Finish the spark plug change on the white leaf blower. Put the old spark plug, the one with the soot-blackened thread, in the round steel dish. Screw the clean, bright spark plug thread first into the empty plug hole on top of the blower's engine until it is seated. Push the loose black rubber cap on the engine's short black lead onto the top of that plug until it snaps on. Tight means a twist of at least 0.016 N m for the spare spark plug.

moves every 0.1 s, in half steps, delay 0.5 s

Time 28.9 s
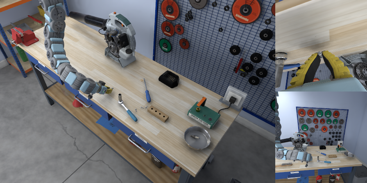C547 R449775515546571553425500566006e377720517

R500492502500500500500
R498496500
hold
R500500500
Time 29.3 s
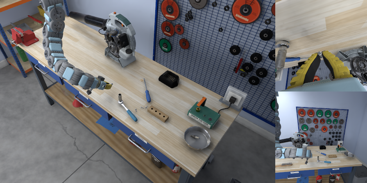C547 R449766514546571553425500566006e374716515

hold
hold
hold
B495499500
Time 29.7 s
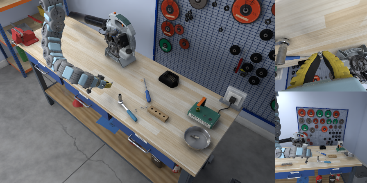C547 R449765514547571553425500566006e374716514

B485498500
B474496500
B464494500
B455493500
B447492500
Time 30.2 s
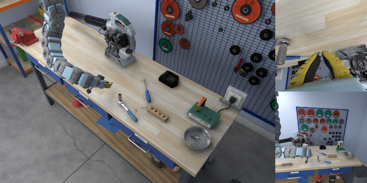C547 R449765515547571553425500566006e373716515

B441491500
B438490500
B436490500
B435491500
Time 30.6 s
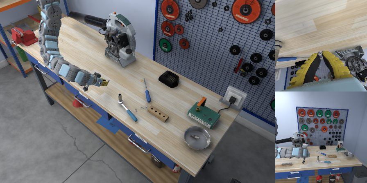C547 R440765523546571553424500566006e362716524

B436490500
B440490500
B446492500
B453493500
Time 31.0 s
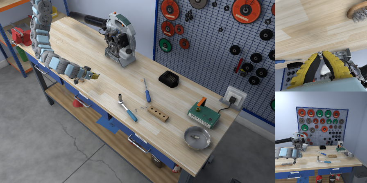C547 R416765542546571553425500566006e341716542

B461494500
B469495500
B480497500
B491499500
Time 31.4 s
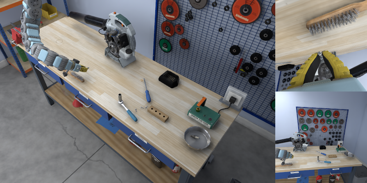C547 R398765559547571553425500566006e320716560

hold
hold
hold
hold
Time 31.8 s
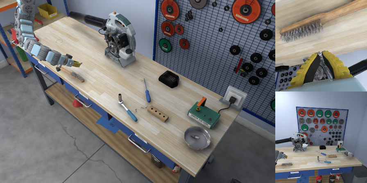C547 R385765569546571553425500566006e309716570

R519474512486482482500
R537446525473462462500
R546438532469456456500
R544438532471456456500
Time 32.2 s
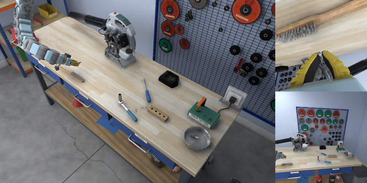C547 R385765570546571553425500566006e309716570

R544438532471456456500
R545438530469456456500
R544440532469456456500e523488495
R543442530471456456500e525488491
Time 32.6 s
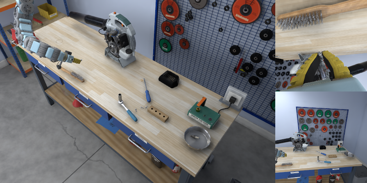C547 R390757573549570552416522549006e311714571

R543444530471456456500e534490490
R543446530471454458500
R543448530471454458500
R543452528473454458500e543480477
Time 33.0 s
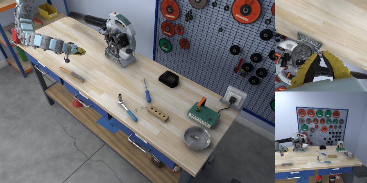C547 R400744580554565553419558511006e316712571

R539458527473452460500e542472469
R539460527471452462500e549474476
R539464527471452462500
R539466527473450462500e559474481
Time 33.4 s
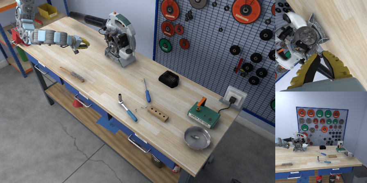C547 R409732587555560558445578471006e324709569

R537470527473450462500e557466477
R535472525470450464500e561466484
R535470527470450464500e563462484
R537472527470450464500e562458488
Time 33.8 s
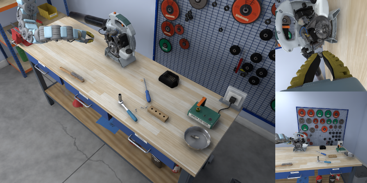C547 R419721594549558565492577437006e336704564

R537472525470450464500e562454492
R537472525472450464500e564458500
R537478527474452466500e564460506
R543482528474454466500e563460512
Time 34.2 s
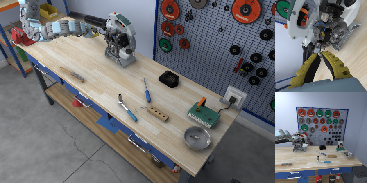C547 R427715600539561569539558428006e349696559

R549496524478458469500e566472522
R549512524483462476500
R546518522486468482500
R542520519490476487500
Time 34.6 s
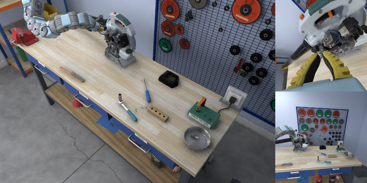C547 R434710605530566569572531439006e363687559

R528518514493484491500
R517512508495490493500
R510506503
hold
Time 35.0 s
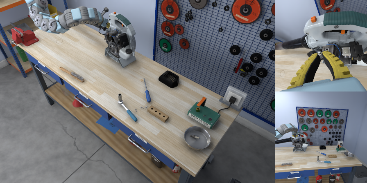C547 R445710610523570568592506462006e378683565

hold
hold
hold
hold
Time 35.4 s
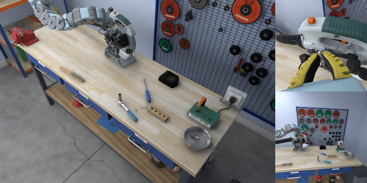C547 R451713613519572567596499473006e384682569

hold
R499508508500498500500
R498516514
R498516512
R499514506500500498500
R500512502
R498510500
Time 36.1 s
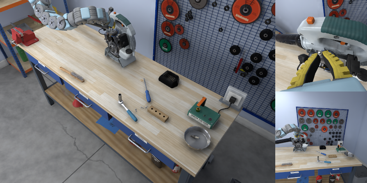C547 R451714613519572567596499473006e384683569

R500508500
R500508500
hold
hold
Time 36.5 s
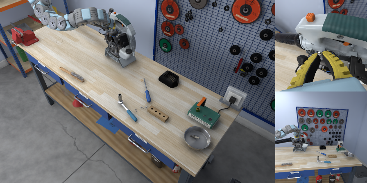C547 R451717616519572567597498474006e383685571

hold
hold
hold
R502502502500514500500
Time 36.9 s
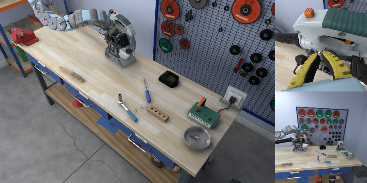C547 R451719615519571567597498474006e383686571

R500502502500530500500
R500502502500534500500
R500500502500534500500e456504494
R500502502502536500500
R500500502502534502500
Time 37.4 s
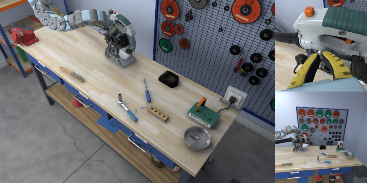C547 R451719615520572567596498473005e381686571

R500500502502534502500
R502502502500532500510
R502500502500518500509
R500500502502506500500
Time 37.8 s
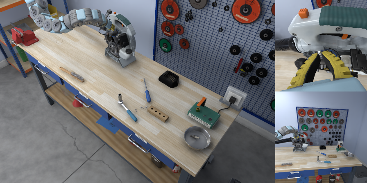C547 R450719615537572559586497449006e370688570

hold
R500500500498500502500
R504496502490500513500
R505494505481500524500
